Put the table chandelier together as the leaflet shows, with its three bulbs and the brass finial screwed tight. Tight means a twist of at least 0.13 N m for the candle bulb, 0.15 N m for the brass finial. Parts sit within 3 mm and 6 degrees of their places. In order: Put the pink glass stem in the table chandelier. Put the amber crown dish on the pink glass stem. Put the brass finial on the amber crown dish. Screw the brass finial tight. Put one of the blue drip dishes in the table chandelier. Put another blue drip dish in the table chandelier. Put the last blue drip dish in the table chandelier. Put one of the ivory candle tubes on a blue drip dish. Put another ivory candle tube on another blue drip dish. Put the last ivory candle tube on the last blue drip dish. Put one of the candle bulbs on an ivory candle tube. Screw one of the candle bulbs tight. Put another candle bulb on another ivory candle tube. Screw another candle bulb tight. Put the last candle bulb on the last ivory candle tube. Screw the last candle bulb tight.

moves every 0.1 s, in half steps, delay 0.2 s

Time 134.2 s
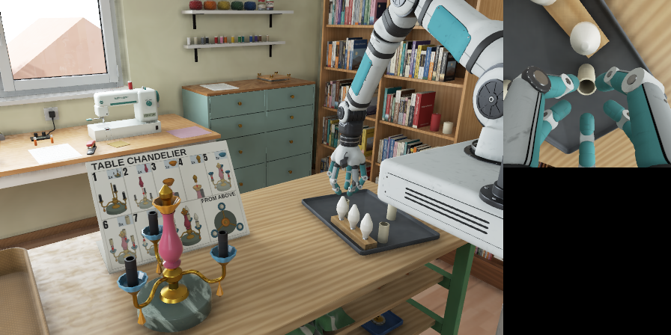C519 R574633562499600500473500596040t500472647i527491647m516523647r484522647l474491647e592489502

hold
hold
R501500497
R501506497
R501514497
R500526500
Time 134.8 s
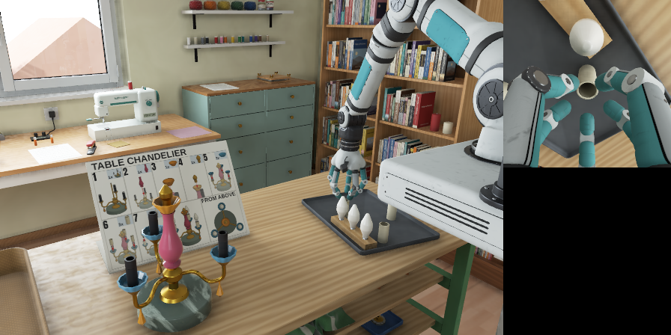C519 R574636562500600500473500596040t500472647i527491647m516523647r484522647l474491647e592491503

R500536500
R502536499t500503500i497501500m498497500r502498500l503501500
R502526499t500505499i494502498m497495498r504495498l506502498
R502516499t500501500i499501500m499499500r501499500l501500500
Rt500503499i497501499m498497499r502497499l503501499
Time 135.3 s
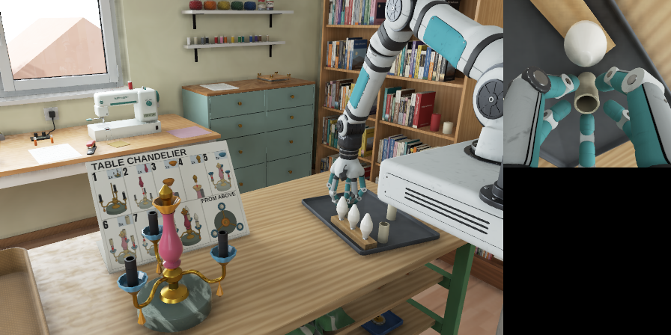C519 R574643562500600500473500596039t500473647i526491647m516522647r484522647l474492647e591497506

Rt500500501i501500501m500501501r499501501l499500501
Rt500501501i500500501m500500501r500499501l500500501
Rt500504501i497501501m498498501r502497501l503501501
Rt500506500i495501500m497496500r503496500l505501500
Rt500506500i494502500m497495500r504495500l505502500
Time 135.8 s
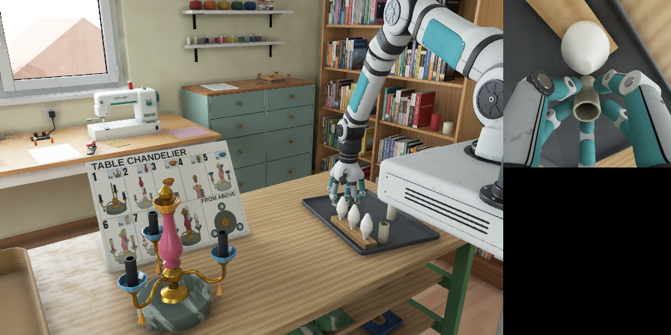C519 R574645562500600500473500596032t500476647i524492647m514520647r486519647l477493647e591498506

Rt500502499i498501499m499498499r502498499l502501499
Rt500506496i493503496m496493496r505492495l508503496
Rt500511494i486505492m491488492r509487491l514504492
Rt500513493i483505490m489486490r511484489l517505490
Rt500514492i482506489m489485489r512483488l518506489
